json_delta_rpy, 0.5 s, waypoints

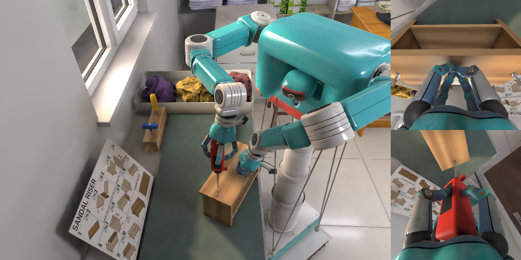R 491 36 395, 23 2 -97, 64 75 17, 36, tips 0 -23 123, 23 0 122, 0 26 122, -26 0 122. L 362 8 193, 14 -32 -94, 38 89 -25, 0, tips 0 3 122, 6 0 122, 0 -4 123, -6 0 123. Base. Camera 870 534 1090, -38 -63 -68, -82 57 -7

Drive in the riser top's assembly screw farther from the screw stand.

{"right": {"position": {"x": 0.1, "y": -0.7, "z": -25.1}, "rotation": {"roll": 0.0, "pitch": 0.1, "yaw": -0.6}, "grip": 0.16, "thumb": {"thumb_x": 0.0, "thumb_y": 33.8, "thumb_z": -22.8}, "index": {"index_x": -42.0, "index_y": 2.0, "index_z": -35.0}, "middle": {"middle_x": -2.0, "middle_y": -45.0, "middle_z": -35.0}, "ring": {"ring_x": 44.0, "ring_y": 2.0, "ring_z": -34.0}}, "left": {"position": {"x": 0.1, "y": 0.9, "z": -4.0}, "rotation": {"roll": 0.2, "pitch": 0.1, "yaw": 0.2}, "thumb": {"thumb_x": 0.0, "thumb_y": -30.9, "thumb_z": -28.5}, "index": {"index_x": -40.9, "index_y": 0.0, "index_z": -45.4}, "middle": {"middle_x": 0.0, "middle_y": 41.0, "middle_z": -48.0}, "ring": {"ring_x": 42.0, "ring_y": 0.0, "ring_z": -47.7}}, "base": {"forward": -0.3, "left": 0.0, "turn_left": 0.0}}
